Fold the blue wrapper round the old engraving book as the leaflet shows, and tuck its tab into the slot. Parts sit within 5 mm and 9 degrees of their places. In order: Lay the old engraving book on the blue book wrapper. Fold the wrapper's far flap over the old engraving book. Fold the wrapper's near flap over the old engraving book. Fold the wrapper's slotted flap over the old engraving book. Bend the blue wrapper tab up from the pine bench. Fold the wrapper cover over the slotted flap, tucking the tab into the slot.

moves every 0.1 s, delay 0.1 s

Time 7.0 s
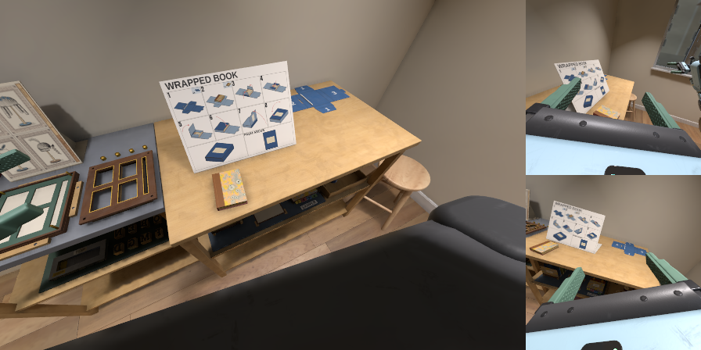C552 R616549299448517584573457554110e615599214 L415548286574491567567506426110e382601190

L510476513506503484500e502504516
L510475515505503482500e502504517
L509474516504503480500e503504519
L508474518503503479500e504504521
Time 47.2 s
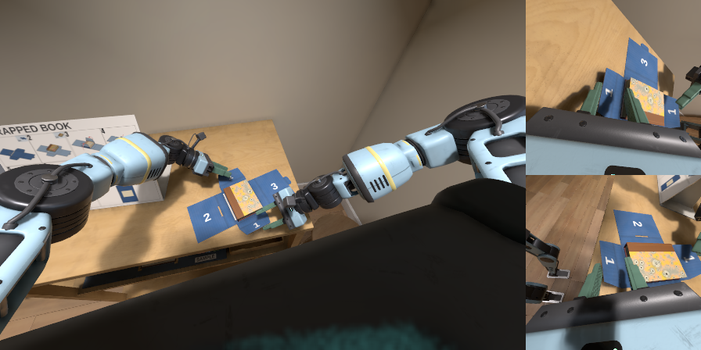C552 R493631306420559489458458580041e597551313 L465633353577563508542459419040e412561282

R497493504 L502493496
R497493505 L503494495
R497493507 L504494494
R496495508 L504495493
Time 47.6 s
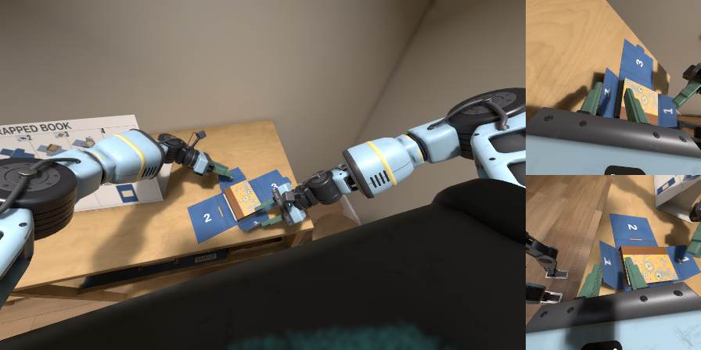C552 R492629308420558489458458580041e597548314 L466630351577563507542458419040e409557282

R495496508497500499500 L504496491503500500500
R495496510495500497500 L504496490506500501500
R493495514493500496500 L506495487508499502500
R492495517491500495500 L508494484510499503500
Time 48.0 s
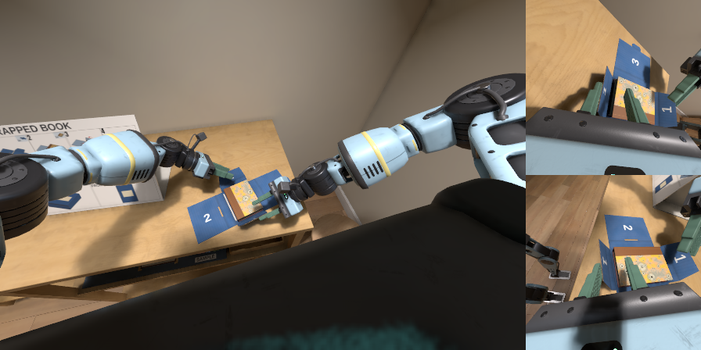C552 R490626312421560485457463582041e593544316 L468627347576564512543464417040e403552280

R492497517489500494500 L509496483512499503500
R492499517488501494500 L508499484513500503500
R492501516489501494500 L508502485512500504500
R493503514491500494500 L507503487510500504500
